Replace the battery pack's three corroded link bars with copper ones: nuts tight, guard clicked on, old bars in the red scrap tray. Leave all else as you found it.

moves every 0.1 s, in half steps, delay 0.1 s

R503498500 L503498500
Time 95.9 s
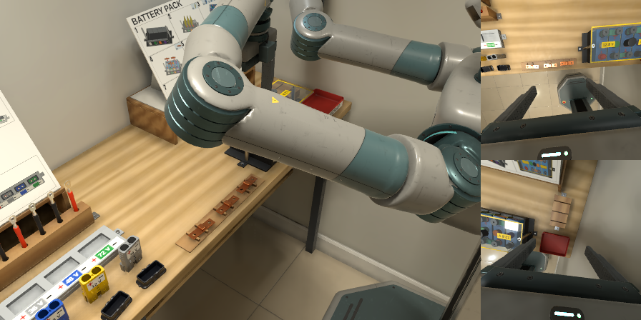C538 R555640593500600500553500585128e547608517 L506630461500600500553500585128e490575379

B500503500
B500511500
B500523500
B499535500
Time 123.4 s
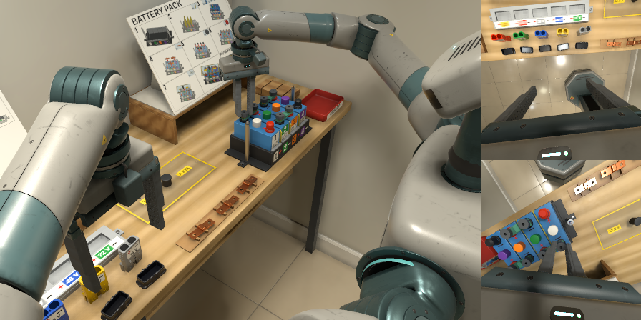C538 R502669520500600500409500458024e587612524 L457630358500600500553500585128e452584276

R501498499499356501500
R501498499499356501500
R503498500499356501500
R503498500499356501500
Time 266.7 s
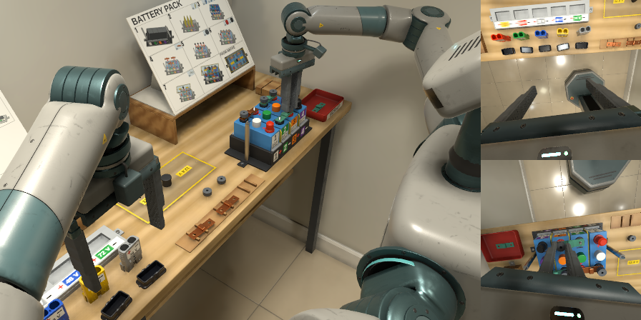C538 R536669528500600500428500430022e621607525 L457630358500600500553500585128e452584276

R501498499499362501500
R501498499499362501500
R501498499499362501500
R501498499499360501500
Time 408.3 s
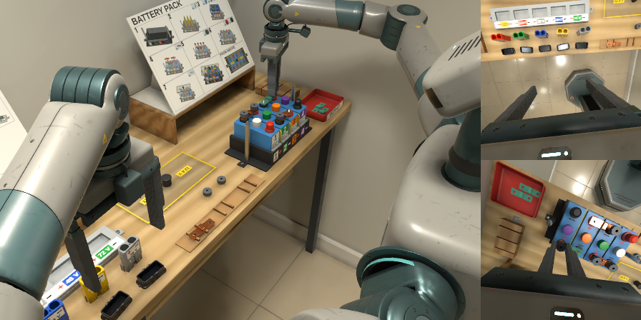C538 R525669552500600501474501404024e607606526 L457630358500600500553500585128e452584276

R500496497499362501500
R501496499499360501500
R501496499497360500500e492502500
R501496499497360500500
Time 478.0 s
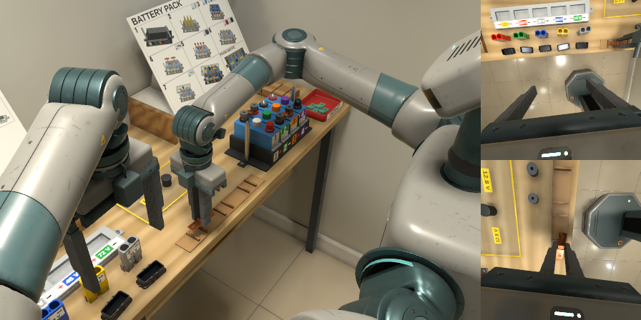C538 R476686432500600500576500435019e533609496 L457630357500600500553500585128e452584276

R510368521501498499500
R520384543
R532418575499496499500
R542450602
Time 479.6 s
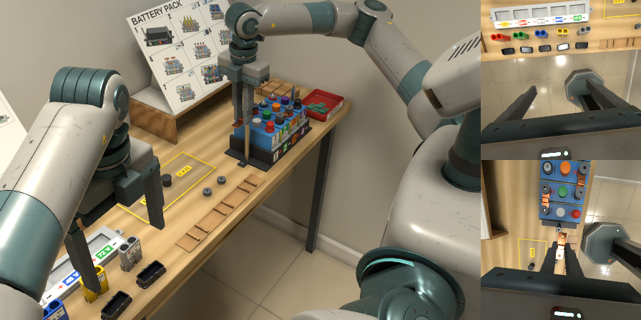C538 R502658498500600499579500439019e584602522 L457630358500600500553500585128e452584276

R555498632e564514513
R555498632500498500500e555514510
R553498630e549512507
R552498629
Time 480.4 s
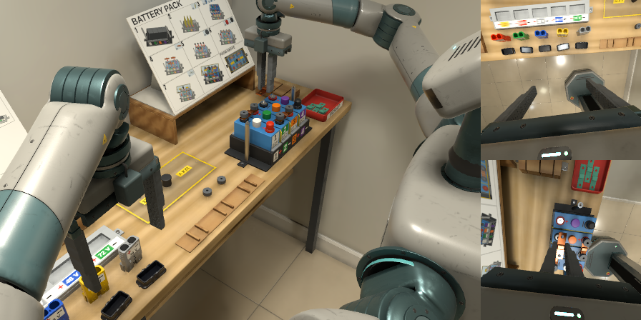C538 R519659540500600499581500441019e603606525 L457630358500600500553500585128e452584276

R508546520
R504534507
R503520500
hold
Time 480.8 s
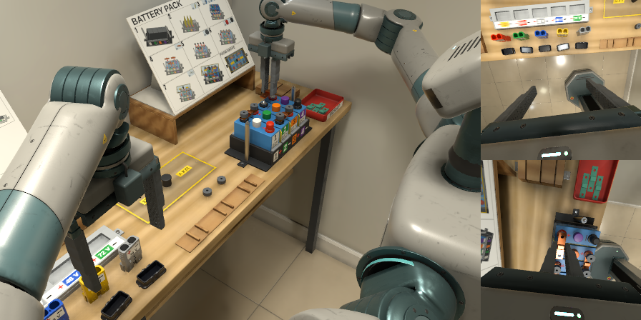C538 R522667547500600500581500441019e604610526 L457630358500600500553500585128e452584276

hold
R500498497
hold
hold
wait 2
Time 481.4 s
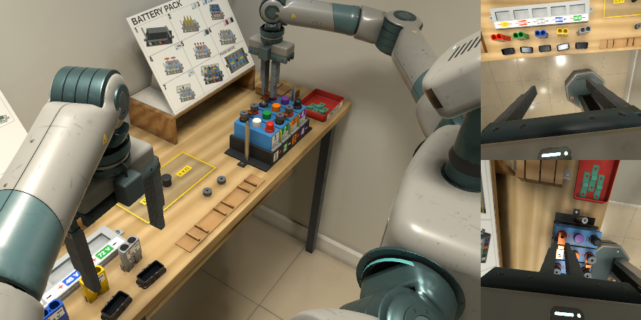C538 R522668547500600500581500441019e605610526 L457630358500600500553500585128e452584276

R499496496
hold
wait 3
R503500497
R504506499
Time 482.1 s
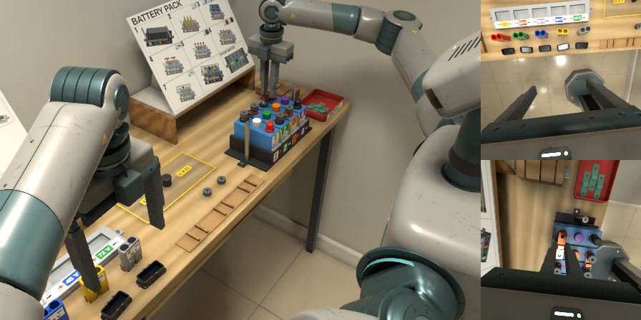C538 R521668546500600500581500441019e604610526 L457630358500600500553500585128e452584276

R503510500
R503514500
R501514499
R501514499
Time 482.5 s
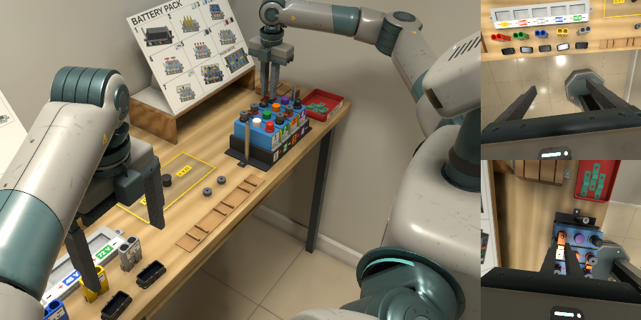C538 R522670547500600500581500441019e605611526 L457630358500600500553500585128e452584276

R501510499
hold
hold
R501500499500498500515
hold
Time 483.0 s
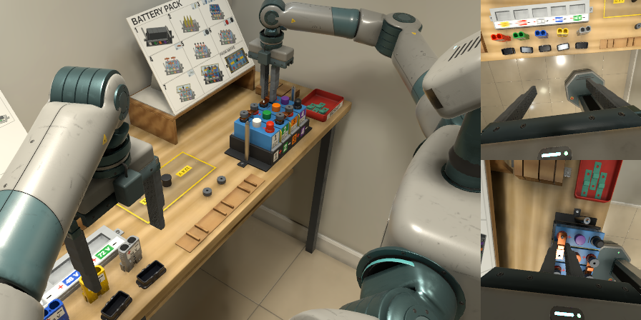C538 R522672547500600500581500441019e605612526 L457630358500600500553500585128e452584276

hold
hold
R501494496
R501482496
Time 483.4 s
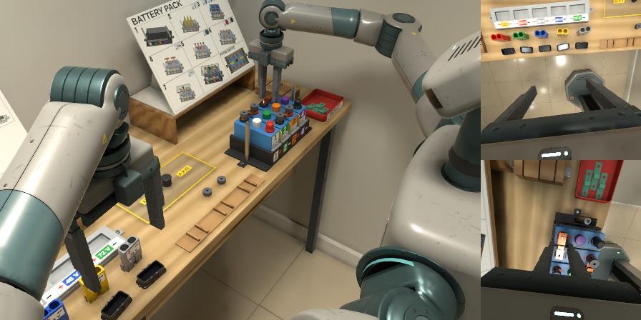C538 R522672547500600500581500442034e605612526 L457630358500600500553500585128e452584276

R500464494
R494440486500498500500e487470496
R487424470500492500508
R472432440500484500500
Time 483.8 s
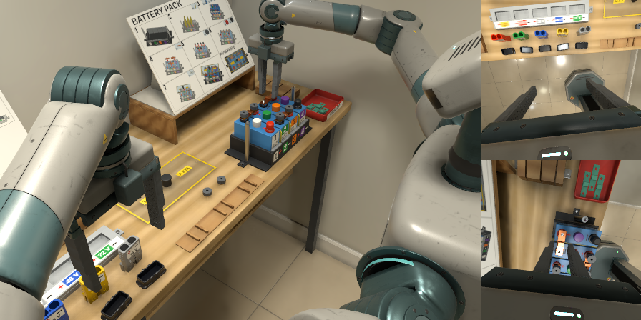C538 R521666546500600500582500442034e604610526 L457630358500600500553500585128e452584276

R458452412500476500500
R445476391500470500500
R441490381500466500500
R440496377500464500500
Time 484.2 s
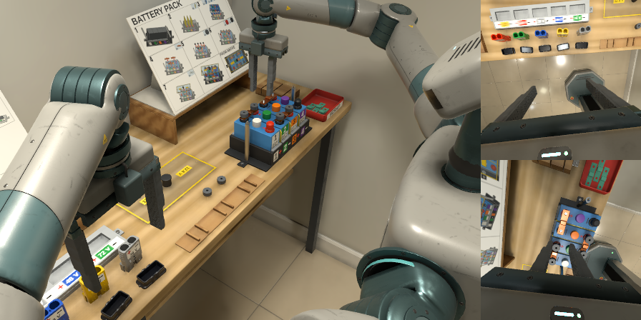C538 R514658532500600500589500454042e599605525 L457630358500600500553500585128e452584276

R441498375499464499500e428486487
R441498375499464499500
R441498375497464500500
R440498377499464501500
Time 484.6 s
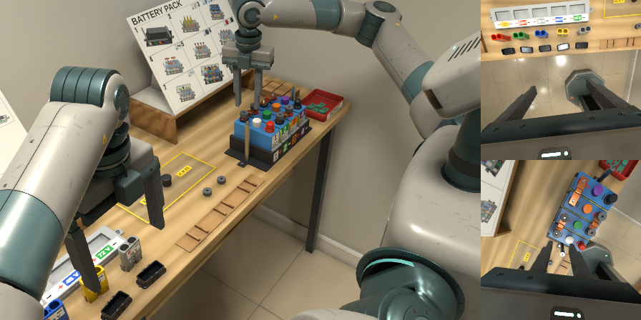C538 R503658511500600501596500474042e588603523 L457630358500600500553500585128e452584276

R440500377499466501500
R440504377499464501500
R443512382499464501500e412496468
R452540401500460500500
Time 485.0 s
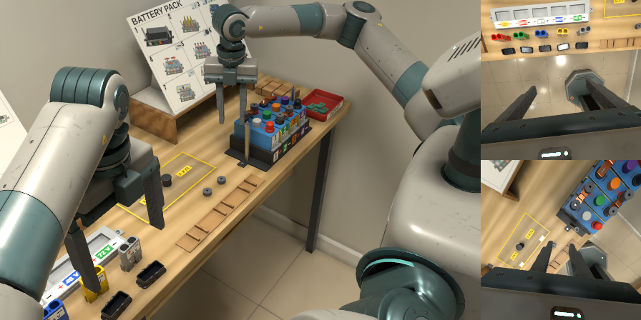C538 R493659491500600500600500494042e575602520 L457630357500600500553500585128e452584276

R465570425500460500500
R480596455499462501500
R493606479499466501500
R501596493499474501500
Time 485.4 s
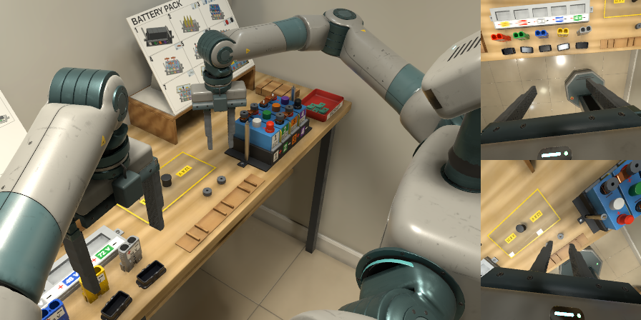C538 R486671479500600500599500517042e563606516 L456630357500600500553500585128e452584276

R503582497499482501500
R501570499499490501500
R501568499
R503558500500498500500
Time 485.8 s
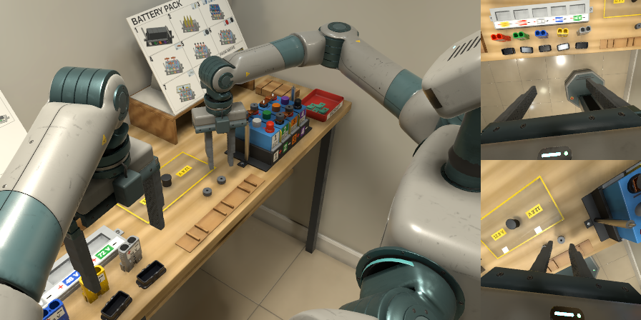C538 R486685478500600500596500527042e563614517 L457630357500600500553500585128e452584276

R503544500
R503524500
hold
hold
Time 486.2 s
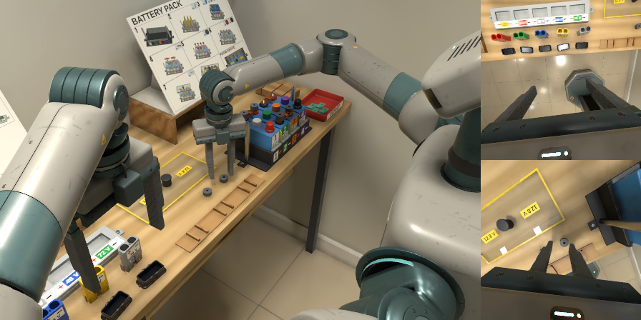C538 R486692478500600500596500527042e563619517 L457630357500600500553500585128e452584276

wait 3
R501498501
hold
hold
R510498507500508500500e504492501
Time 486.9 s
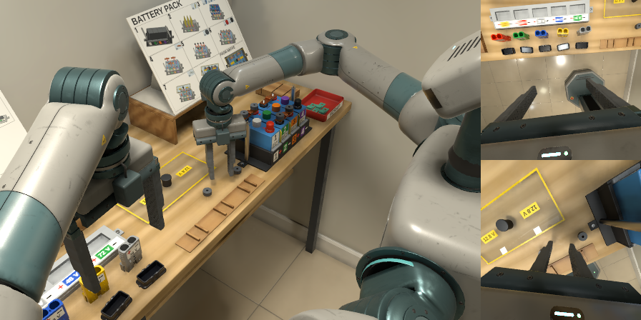C538 R486692478500600500596500527042e563619517 L457630357500600500553500585128e452584276

R518498516500516500500e516496507
R532498530500532500500e535498516
R544498541500544500500e548498520
R549500547500550500500e555498521
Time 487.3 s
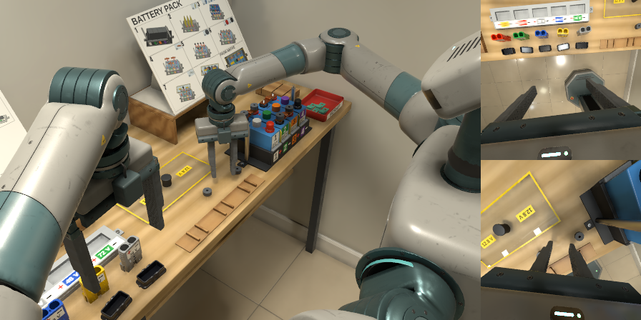C538 R489692481500600500598500520042e565618518 L457630357500600500553500585128e452584276

R548500545500548500500e554504520
R537498534500538500500e540506514
R525496523500526500500e525504509
R514498511500514500500e513502504
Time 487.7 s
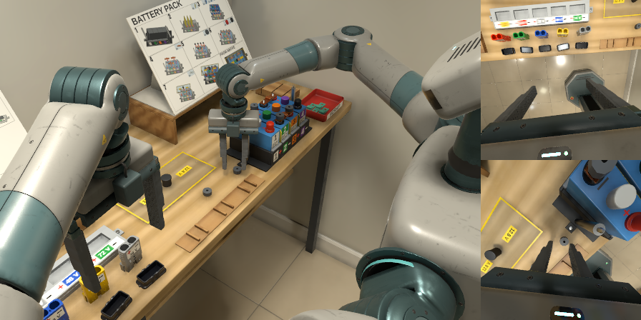C538 R496692488500600500600500492042e575619521 L457630358500600500553500585128e452584276

Re504502501
hold
hold
R503510500
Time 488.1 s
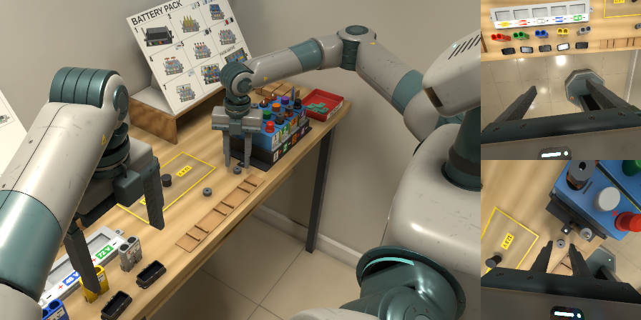C538 R498692489500600500599500486042e577619522 L457630357500600500553500585128e452584276

R503522500
R503530500
R500530500
R500520500
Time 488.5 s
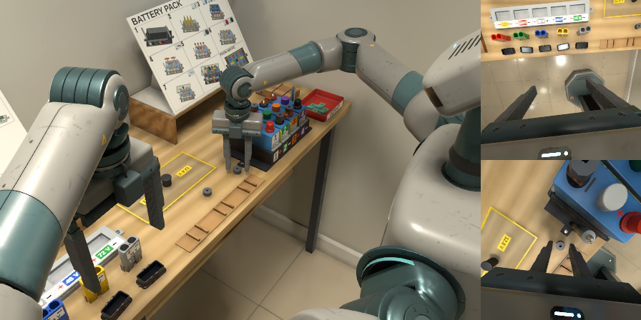C538 R498696490500600500599500486042e577620522 L457630357500600500553500585128e452584276

hold
hold
hold
R503498500500500500460
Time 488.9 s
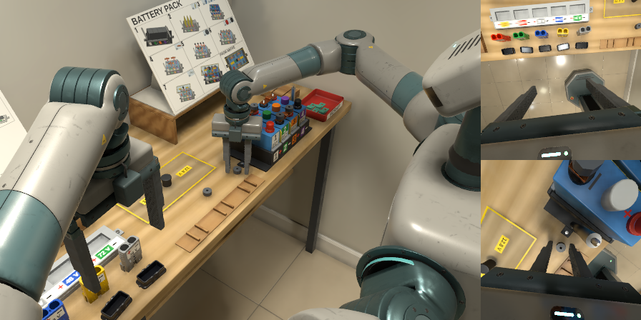C538 R498698490500600500599500486042e576622522 L457630357500600500553500585128e452584276

R503498500500500500460
R503498500500500500476
hold
R501498499
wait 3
R501482499
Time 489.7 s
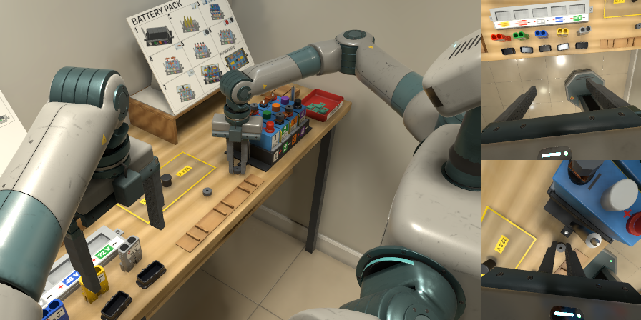C538 R498698490500600500599500486023e576622522 L457630357500600500553500585128e452584276

R501464499
R501444499
R503434500503498500500
R501426499501488499500
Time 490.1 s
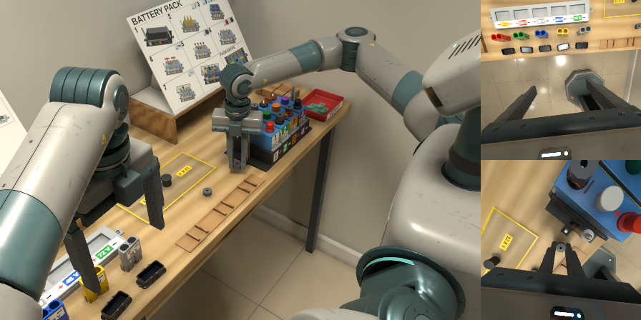C538 R498692490500600500599500486023e577620522 L457630357500600500553500585128e452584276

R501418499500476500500
R500398500500460500500e499450496
R501380501500450500500e500442494
R503372503500446500500e497438492
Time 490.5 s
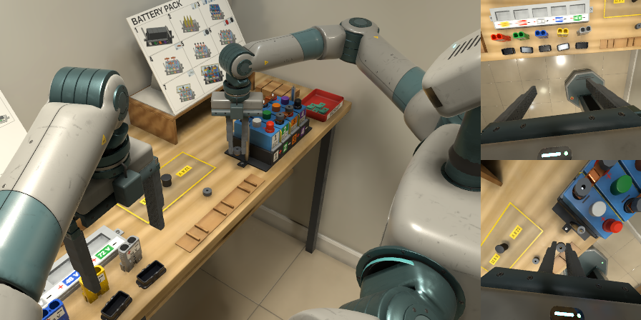C538 R497678490500600500600500502023e577613522 L457630358500600500553500585128e452584276

R506382506500446500500e497446492
R513414527500448500500
R522446554500450500500
R538474589499448499500
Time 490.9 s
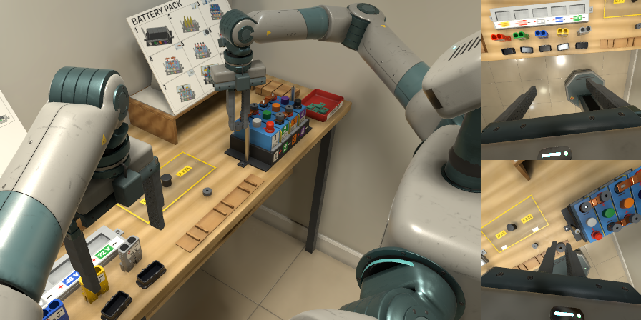C538 R498660492499600500595501532023e578604521 L457630357500600500553500585128e452584276

R548488613499444499500
R553496628500440500500
R553500633501438501500
R553500633503436500500e558508510
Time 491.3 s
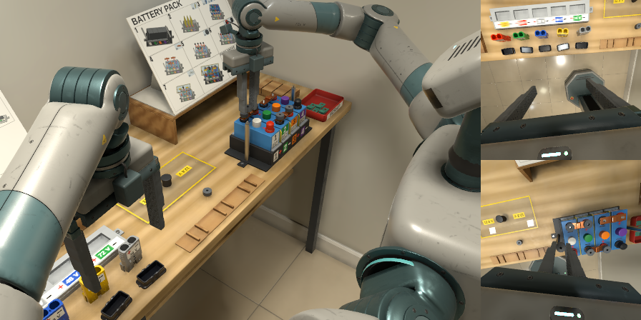C538 R506658511500600499579501561023e588606524 L457630358500600500553500585128e452584276

R553498630503436500500
R549502623503440500500
R545508611503448500500
R532528581503462500500
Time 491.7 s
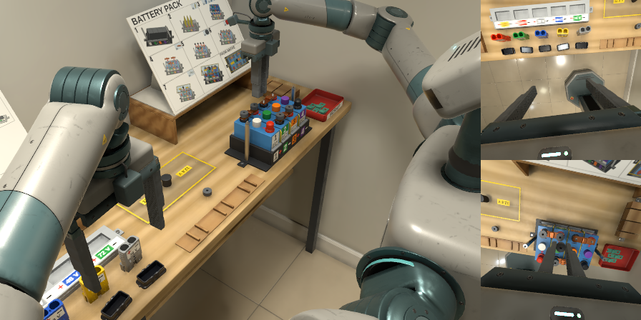C538 R514658532500600499553501585023e597607525 L457630358500600500553500585128e452584276

R522544551503476500500
R510548524
R506538509500494500500
R501520501
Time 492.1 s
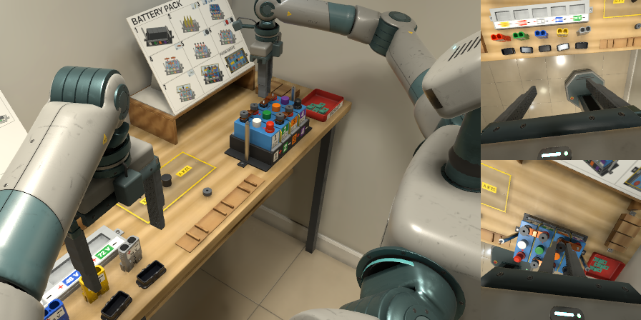C538 R518665541500600500540500591023e601611526 L457630358500600500553500585128e452584276

hold
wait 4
R500498497
R500498494
hold
